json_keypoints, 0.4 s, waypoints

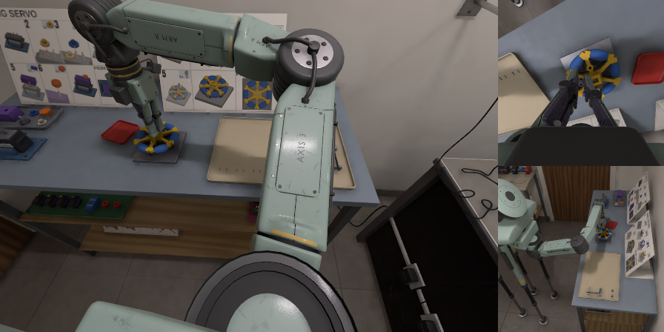R 594 356 111, 0 -1 -100, 23 97 -1, 9. Base. Camera 230 17 488, 60 13 -79, 21 -98 0
{"arm": {"points": [594.4, 356.9, 231.5, 591.1, 341.9, 111.6, 597.6, 369.7, 111.3]}, "base": [0.0, 0.0, 0.000]}

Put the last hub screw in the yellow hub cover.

{"arm": {"points": [585.3, 377.9, 215.1, 582.5, 368.3, 95.1, 587.7, 387.6, 95.1]}, "base": [0.0, 0.1, 0.000]}
